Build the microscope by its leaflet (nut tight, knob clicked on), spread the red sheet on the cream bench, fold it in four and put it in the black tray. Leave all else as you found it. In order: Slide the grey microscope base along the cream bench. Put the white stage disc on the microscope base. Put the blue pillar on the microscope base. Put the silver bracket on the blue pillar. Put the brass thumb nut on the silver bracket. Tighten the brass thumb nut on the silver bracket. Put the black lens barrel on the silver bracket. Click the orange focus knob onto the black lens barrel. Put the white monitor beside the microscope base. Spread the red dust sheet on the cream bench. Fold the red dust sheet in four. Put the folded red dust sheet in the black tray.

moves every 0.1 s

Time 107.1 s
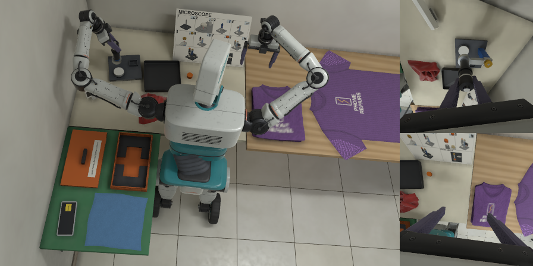C562 R608862539500600500600500492128e657808483 L438893577542590515465500594037e412851493

L500500500
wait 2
L500500500
L500501499500500501500
L500503499
L500504500
L500505500
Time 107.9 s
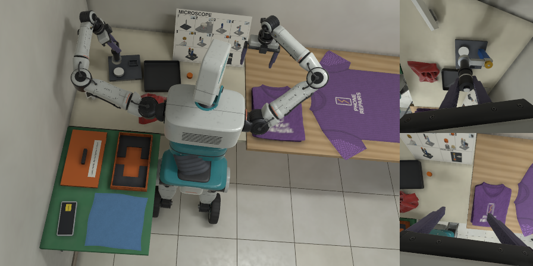C562 R608862539500600500600500492128e657808483 L438894576541590515465500594037e412851493

L500505500
hold
hold
hold
L500508500
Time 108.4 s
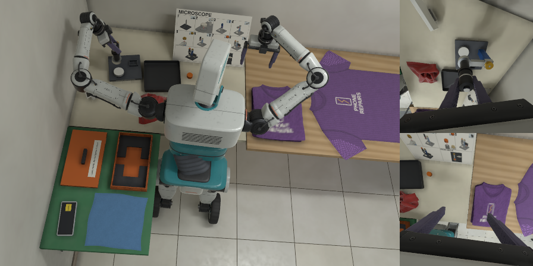C562 R608862539500600500600500492128e657808483 L438896576541590515465500594037e412852493

L500517500
L499523500
L500524499
L500518499
L500511500
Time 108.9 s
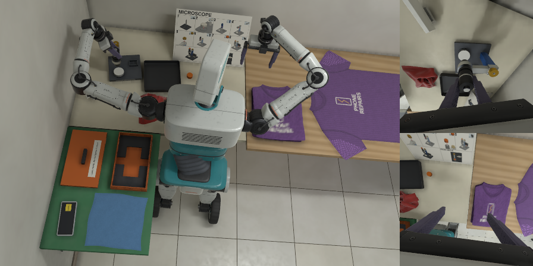C562 R608862539500600500600500492128e657808483 L438906576541590515465500594037e411854491

hold
hold
hold
L500500500499500500521
hold
